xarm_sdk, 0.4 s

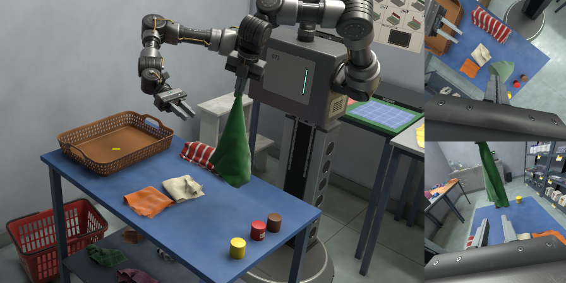R 519 -131 254, 1 95 -30, 100 -1 0, 28. L 514 76 402, -4 -20 -98, -38 91 -17, 2. Base. Camera 1591 918 947, -67 -58 -47, -68 73 7
right.set_servo_cartesian([519.2, -131.2, 254.0, 179.5, -72.3, 90.0])
right.set_gripper_position(216)
left.set_servo_cartesian([514.5, 75.8, 402.4, -170.2, -6.3, -158.1])
left.set_gripper_position(15)
base.move(0.0, 0.0, 0.0)

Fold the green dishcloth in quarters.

left.set_servo_cartesian([514.6, 72.7, 402.1, -168.9, -4.4, -169.0])
left.set_gripper_position(0)
